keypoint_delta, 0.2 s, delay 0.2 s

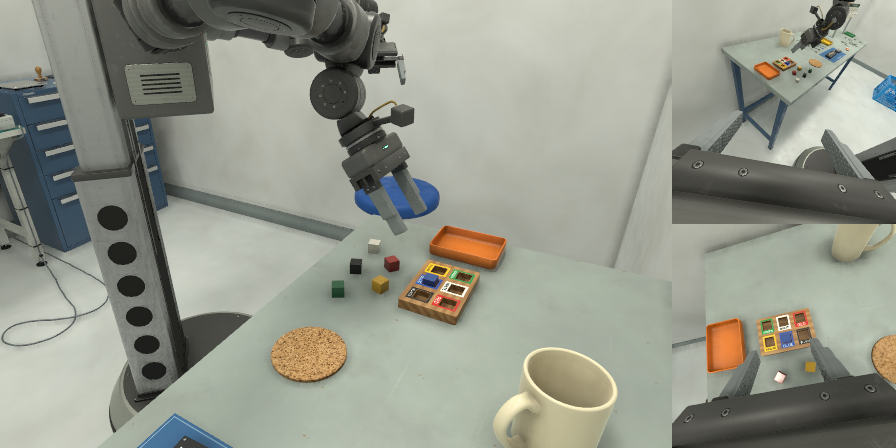R 104 293 610, 49 82 -29, -51 0 -86, 70. L 105 177 1166, 5 50 -86, -100 -1 -6, 110. Camera 416, -1 45 89, 100 2 0

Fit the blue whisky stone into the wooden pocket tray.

done
